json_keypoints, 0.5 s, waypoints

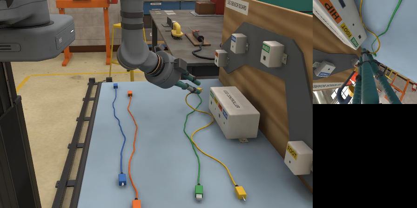R 548 109 84, 65 54 -54, -42 -34 -84, 20. Base. Camera 414 -881 460, 1 91 -40, 100 -1 0
{"arm": {"points": [470.2, 44.7, 148.1, 556.6, 116.0, 100.7, 540.0, 102.6, 67.0]}, "base": [0.0, 0.0, 0.000]}

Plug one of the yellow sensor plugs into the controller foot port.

{"arm": {"points": [436.5, 21.5, 135.2, 538.3, 53.0, 79.1, 528.0, 49.8, 62.1]}, "base": [0.0, -0.1, 0.000]}
